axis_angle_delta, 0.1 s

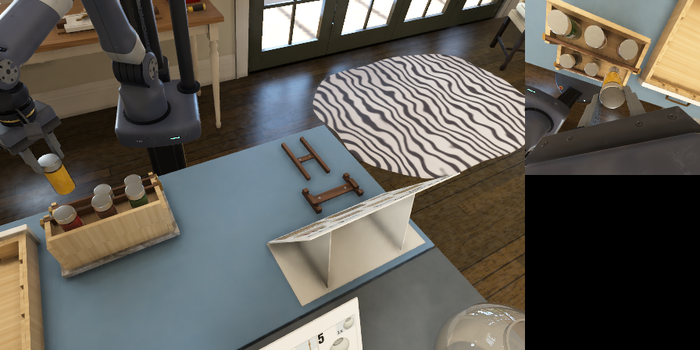R 472 -165 274, 1 1 -100, 78 -62 0, 42. Base. Camera 1051 166 820, -63 18 -75, 21 98 5

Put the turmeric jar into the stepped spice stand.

position: -0.4 -1.1 -5.5; rotation: -0.31 -0.04 0.95 1.6; gripper: 3.3
base: 0.0 0.0 0.0
